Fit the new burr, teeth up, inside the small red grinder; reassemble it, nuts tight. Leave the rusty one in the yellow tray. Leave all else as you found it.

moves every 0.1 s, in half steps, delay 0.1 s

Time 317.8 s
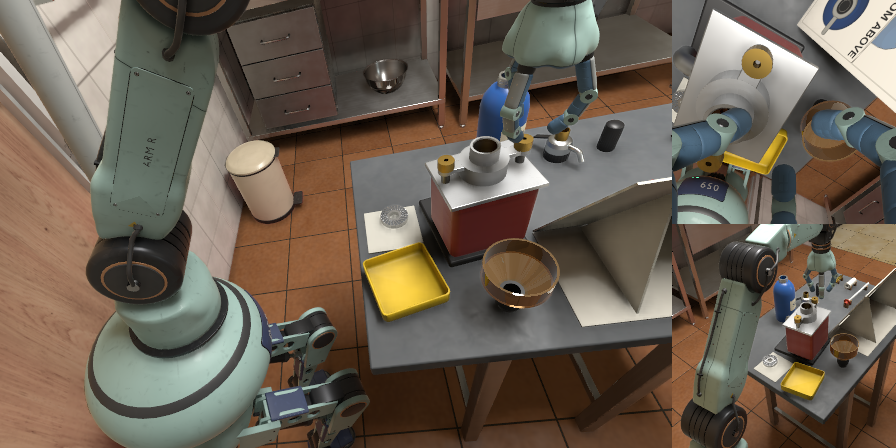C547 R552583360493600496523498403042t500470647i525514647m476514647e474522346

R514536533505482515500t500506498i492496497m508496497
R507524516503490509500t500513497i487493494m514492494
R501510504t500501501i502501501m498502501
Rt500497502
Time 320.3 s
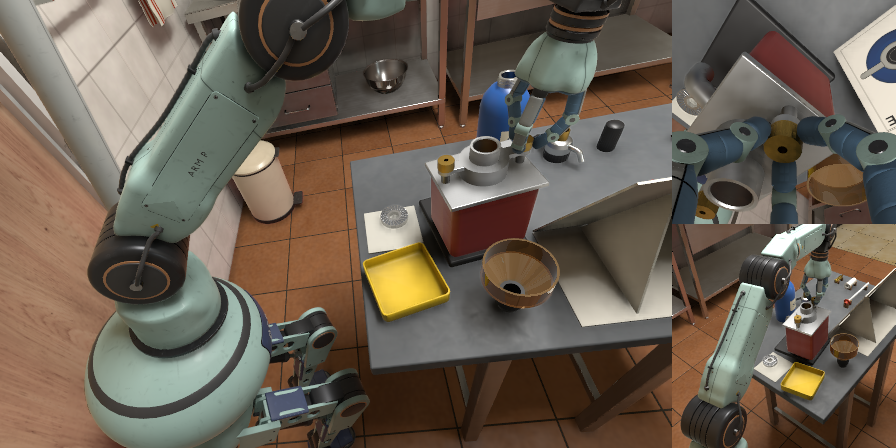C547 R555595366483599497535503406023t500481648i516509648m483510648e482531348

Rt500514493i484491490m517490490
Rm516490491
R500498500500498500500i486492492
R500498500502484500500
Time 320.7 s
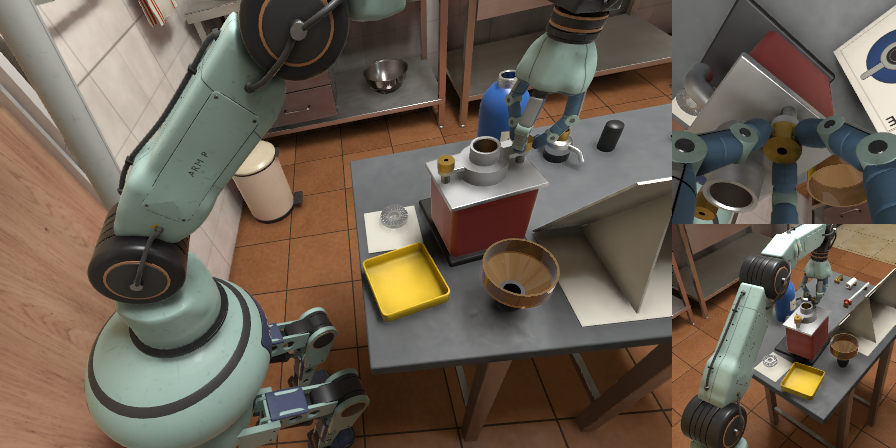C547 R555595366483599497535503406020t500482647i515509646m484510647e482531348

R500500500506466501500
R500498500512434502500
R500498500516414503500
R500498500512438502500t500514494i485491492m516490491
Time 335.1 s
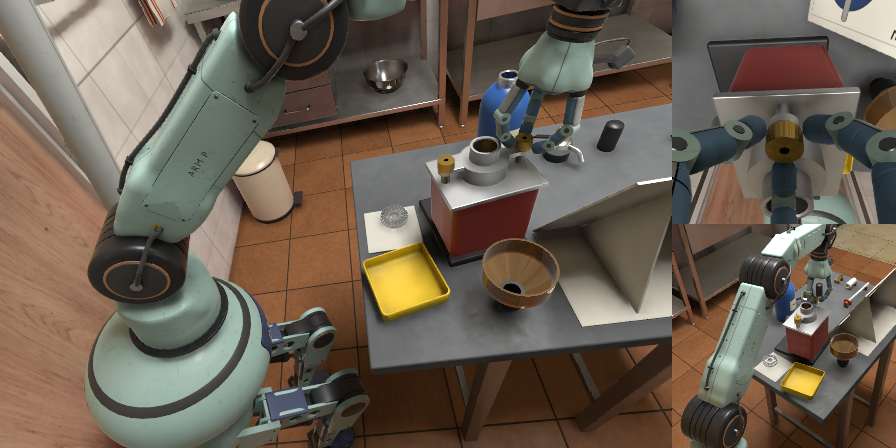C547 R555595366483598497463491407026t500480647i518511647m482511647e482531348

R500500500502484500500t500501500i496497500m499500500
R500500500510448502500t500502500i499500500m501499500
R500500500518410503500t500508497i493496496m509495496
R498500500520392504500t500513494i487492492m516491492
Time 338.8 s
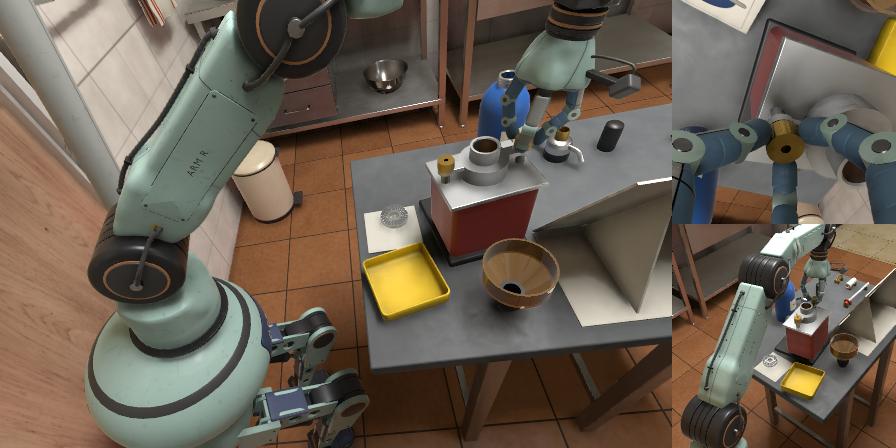C547 R555594366484599496401484502024t500482646i517510647m482511647e481531348

R498496500480608496500m499501500
R500498500480610496500t500498500i502501500
R500498500480610496500i501500500m499500500
R500498500478610496500t500498501
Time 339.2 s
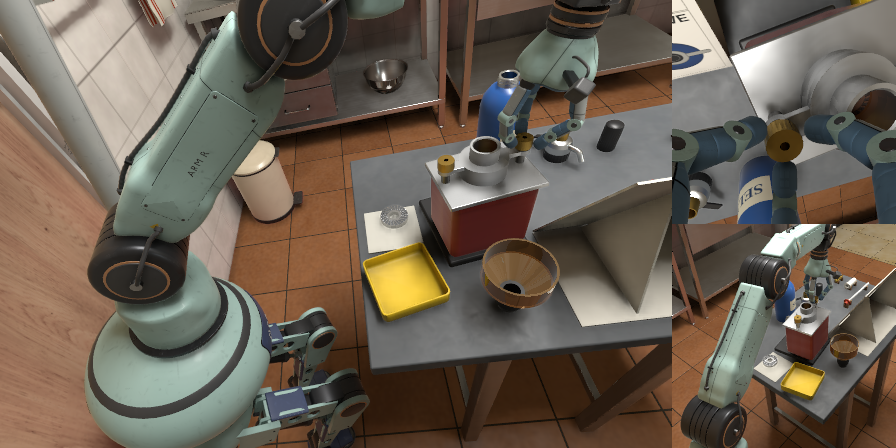C547 R555594366483599497430490570030t500478646i520513647m480513647e481531348

R500500500478612496500
R500502500480608496500
R500500500480610496500t500499500
R500500500480610496500
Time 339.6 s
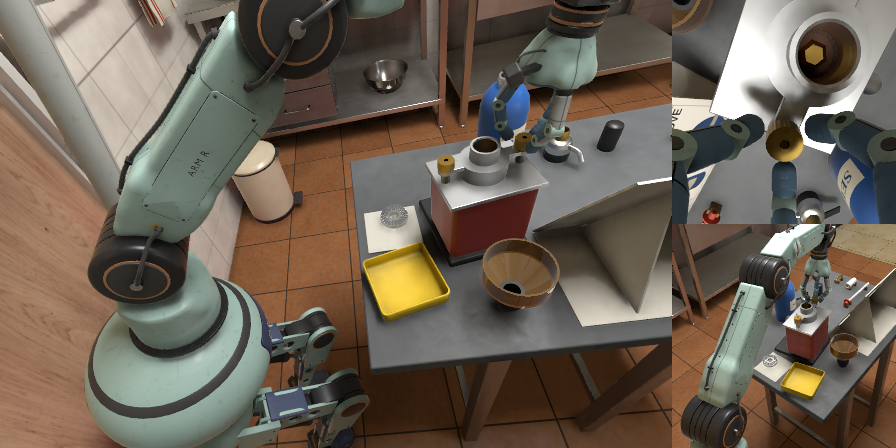C547 R555594366483599496505505600032t500476647i521512647m479512647e481531348

R500500500480610496500
R500500500478612496500
R500500500478610496500
R500500500480608496500
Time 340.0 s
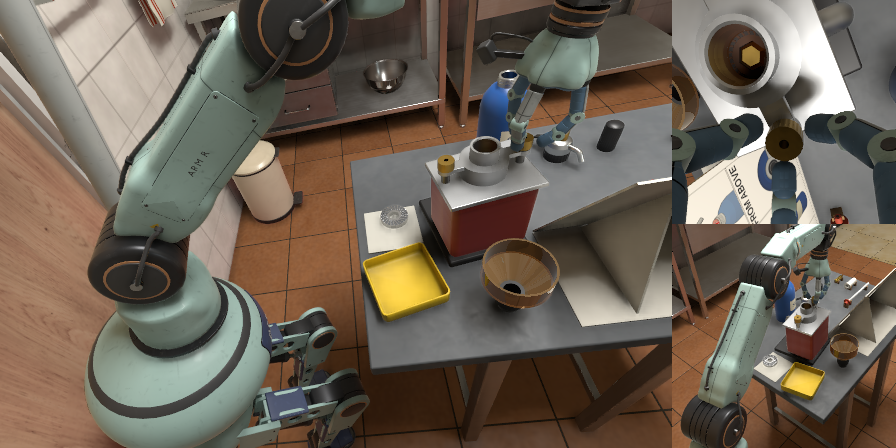C547 R555594366483599496583516553033t500476647i521512647m479512647e482531348

R500500500480610496500
R500500500480610496500
R500500500481608494500
R500500500479610494500
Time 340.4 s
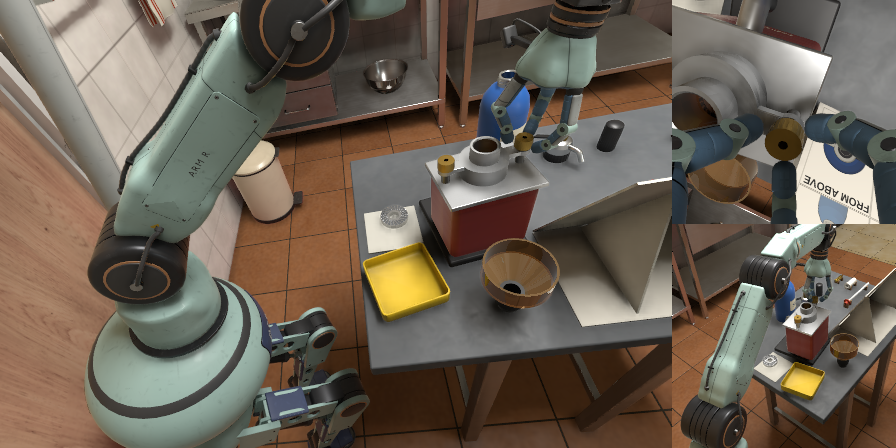C547 R555594366483598497595515471033t500476647i521512647m479512647e481531348

R500500500480610496500
R500500500480608496500
R500502500480608496500
R498502500478610496500
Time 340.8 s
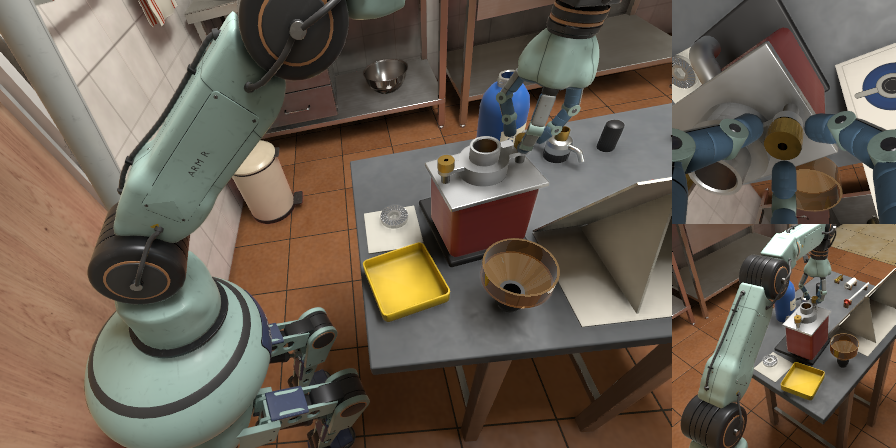C547 R555594366483599497552506415033t500476647i521512647m479512647e482531348

R500504500478610496500
R500504500480604496500
R500502500488564498500
R500500500496524499500
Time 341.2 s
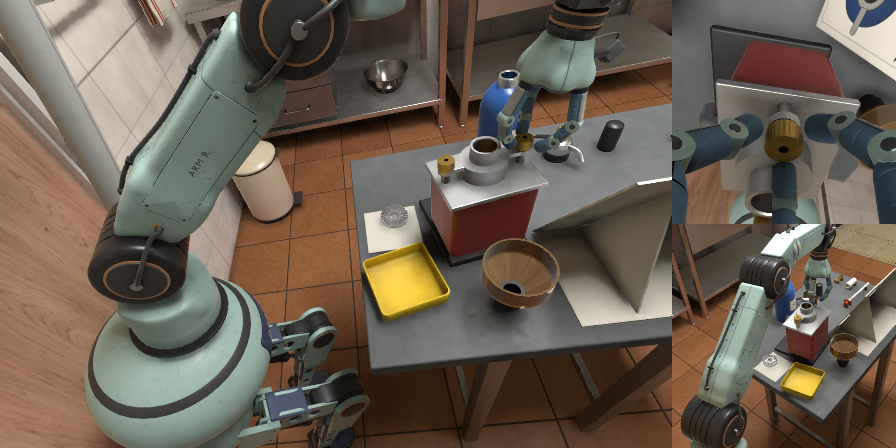C547 R555595366483598496468491406033t500476647i521512647m479512647e482531348

hold
hold
R500500500500498498500t500505500i495497500m505497500
R500500500500496498500
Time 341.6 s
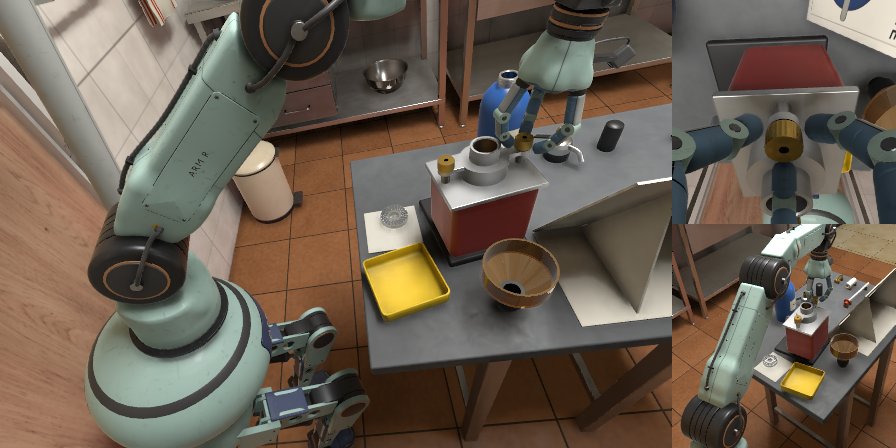C547 R555595366483598497463490407033t500476647i521512647m479512647e481531348

R500500500502492500500t500505500i495497500
R500500500504484501500t500505500i495497500m505497500
R500500500510448502500t500503500i499499500m501500500
R500500500516410501500t500506497i492495496m509495496
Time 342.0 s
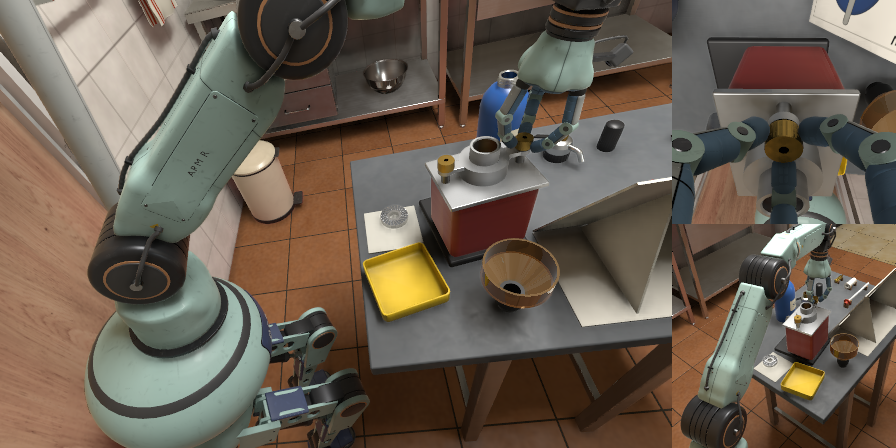C547 R555594366483599497470492405023t500481647i516510647m482510647e481531348

R500500500518394501500t500512494i485490491m516491491
R498500500518390501500t500516491i479487486m522488486
R498500500520392502500i481487487m521489487
R498498502520388502500i481488488
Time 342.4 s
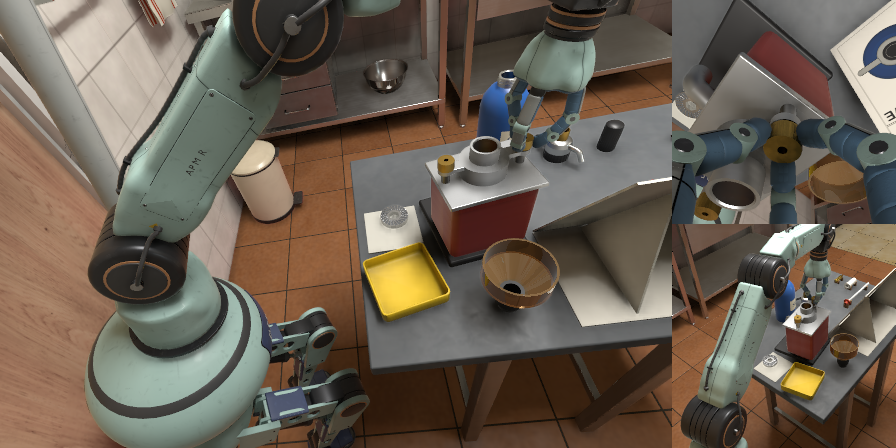C547 R555595366485599496552505414020t500482646i514509646m484509646e480529348

R498498502518390501500i482488489m520490489
R498498502516390501500t500516492
R498498500516390501500
R498498500518390501500
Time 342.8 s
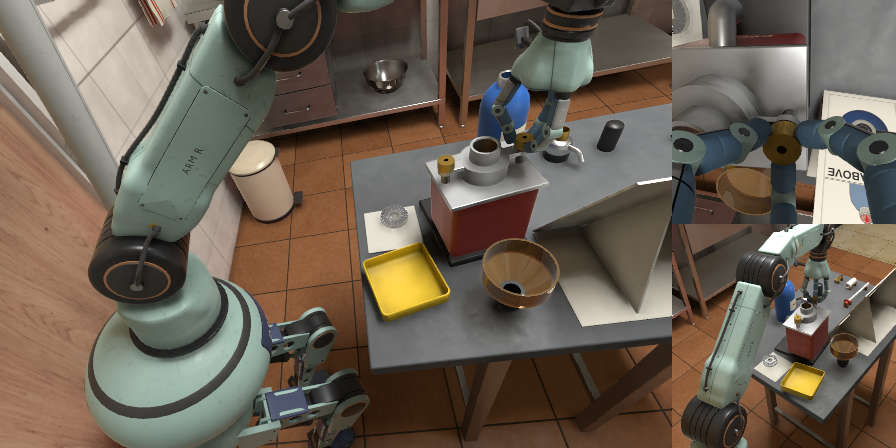C547 R555595366488599497598511482019t500482646i514509646m484509646e479528348

R498498500516388501500
R498498500516388501500
R498498500514390502500m518490490
R498498500514390502500
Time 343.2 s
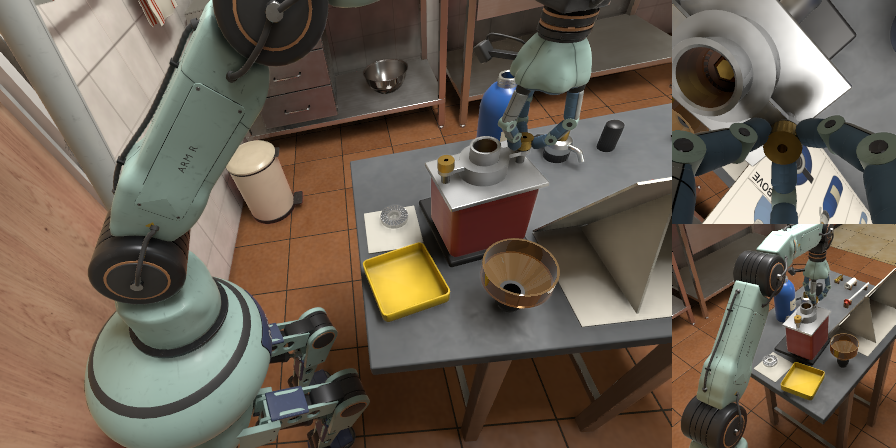C547 R555595366490599498578509562019t500482646i515509647m485509645e477526348

R498498500514390501500
R498498500512390500500
R498496500512388500500
R498496500512388502500i480488487m517490491
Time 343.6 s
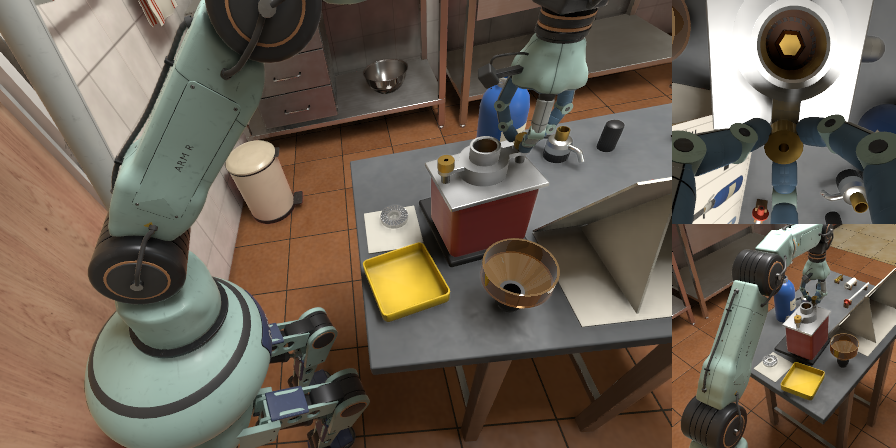C547 R555594366492600498506502600019t500482646i516509647m485509645e476525347

R498496500510390500500
R498496500510388500500
R498496500510386500500
R498494498508388499500
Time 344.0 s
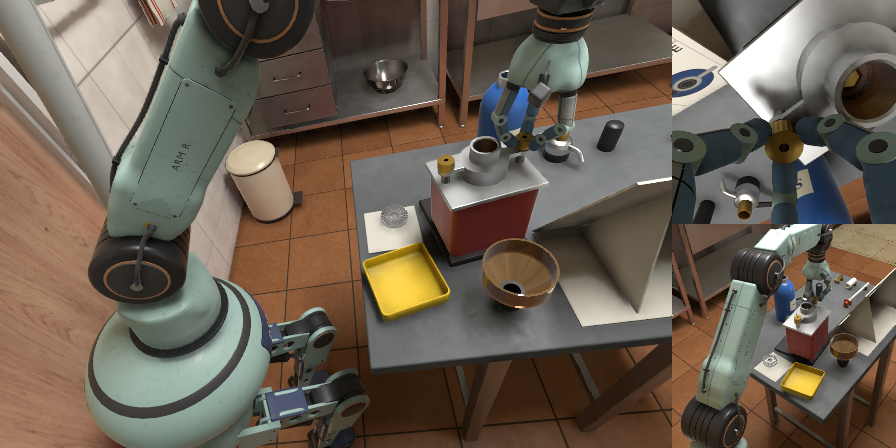C547 R555594366493600499437497578020t500482646i516508647m485509645e475524347

R498494498508390499500
R500496500508396499500
R500498500504434499500
hold
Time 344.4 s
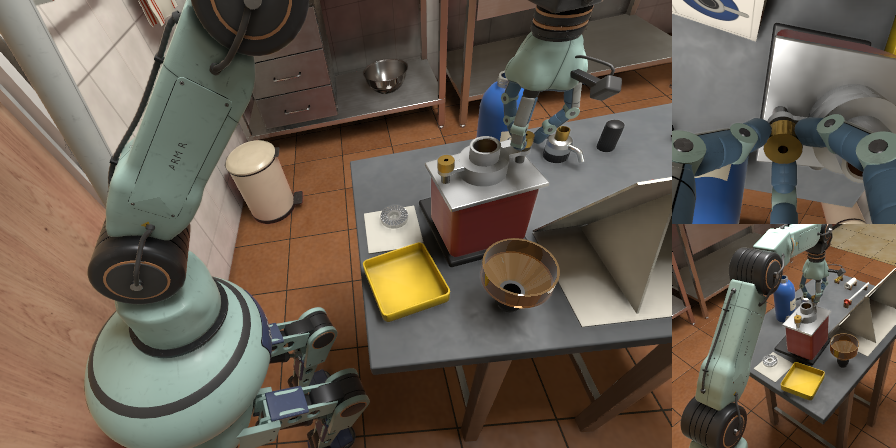C547 R555593366495600499400495507019t500482646i515508646m485509646e474523347

Rt500516492i480489488m518488490
hold
R500498500
R500494500
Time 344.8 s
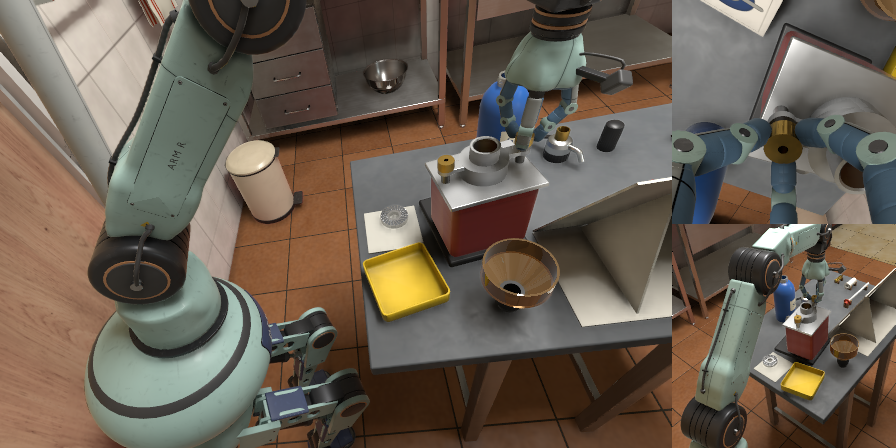C547 R555593366496600499400496497020t500482646i515509646m484509646e474523347

R500488500
R500478500
R497468504500504500500
R487462516500518500500
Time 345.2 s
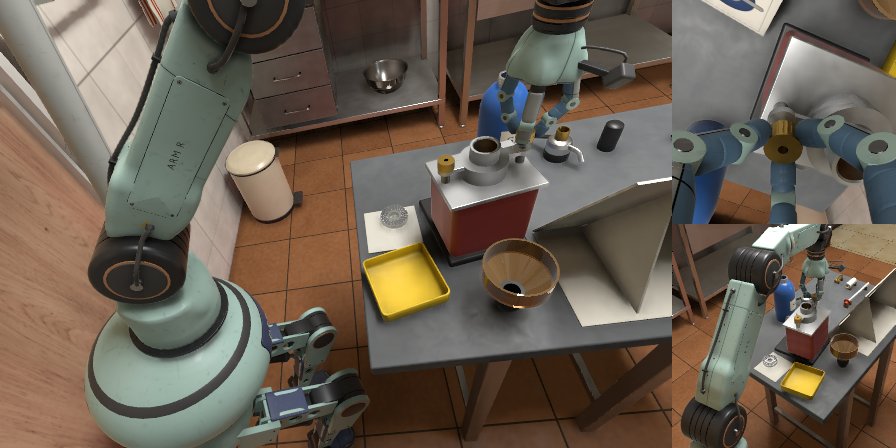C547 R555591366496600499400496497020t500482646i515509646m484509646e473522347

R476466532498536500500
R460480552496558499500
R449496568496576499500
R441516577496588499500
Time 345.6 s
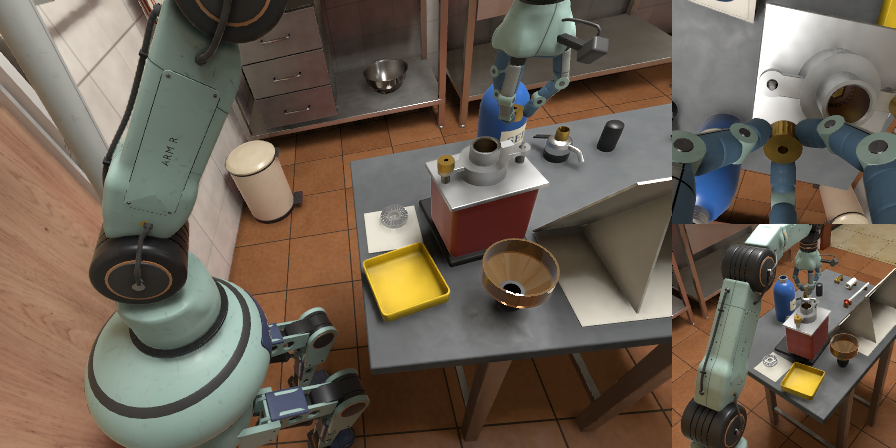C547 R549584373496600499403496524020t500482646i515509646m484509646e469519349

R441532577496594497500
R444544573496596497500
R444554571496598497500
R447560566496596499500
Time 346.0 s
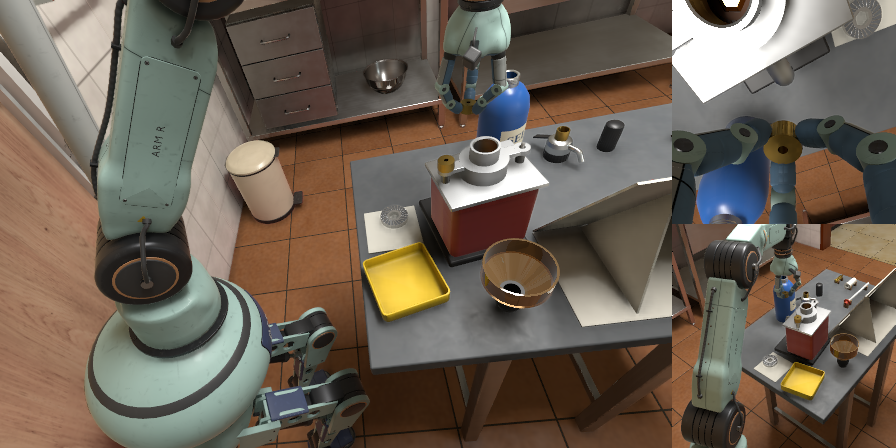C547 R536590390497600500441499581020t500482646i515509646m484509646e461515353

R450566564498598500500
R453574559498598498500
R458578551496596497500
R461584548498596498500
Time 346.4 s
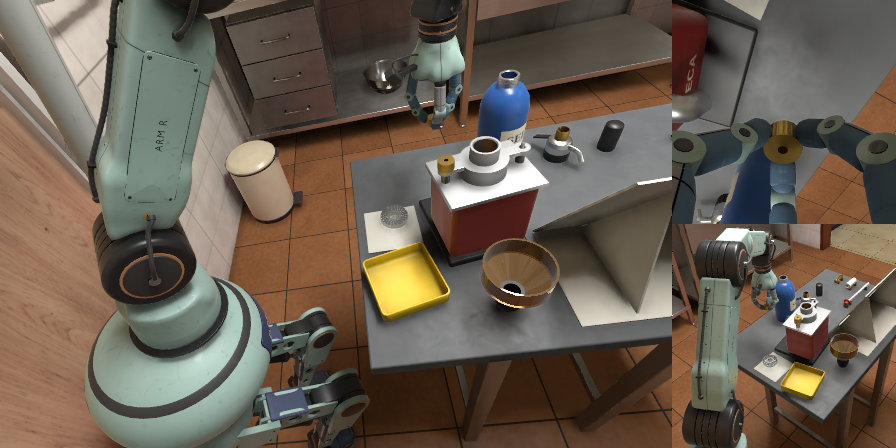C547 R524607405499600499518501598020t500482646i515509646m484509646e459516360

R465588545498598498500
R469592539498598498500
R471592535500592498500
R479582525500576498500i481489489m519490489
